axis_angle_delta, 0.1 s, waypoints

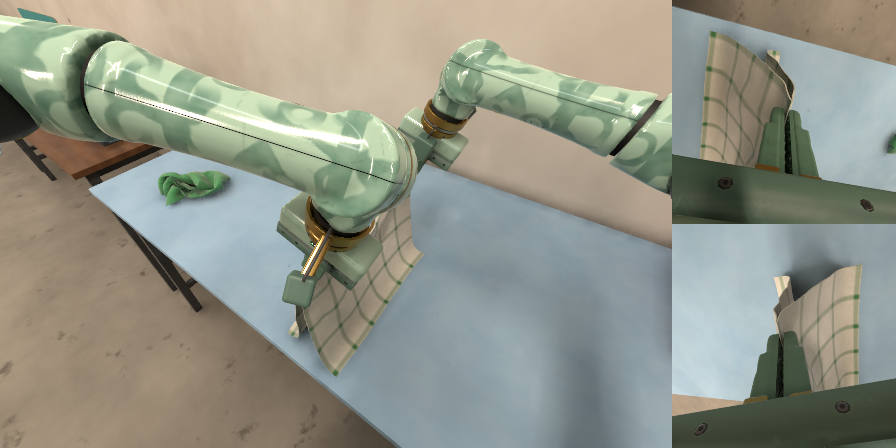R 625 -143 214, 17 24 -96, -55 -78 -29, 2. L 389 33 219, 18 26 -95, 54 78 31, 2. Base. Head 0 45. Camera 160 -1 544, 71 0 -71, 0 -100 0

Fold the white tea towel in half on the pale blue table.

right position: 1.4 2.4 3.3; rotation: 0.82 -0.57 -0.08 6.1; gripper: 0.1
left position: 1.5 2.6 3.4; rotation: 0.81 -0.56 -0.16 6.2; gripper: 0.1
base: 0.0 0.0 0.0
head: 0.0 -0.3
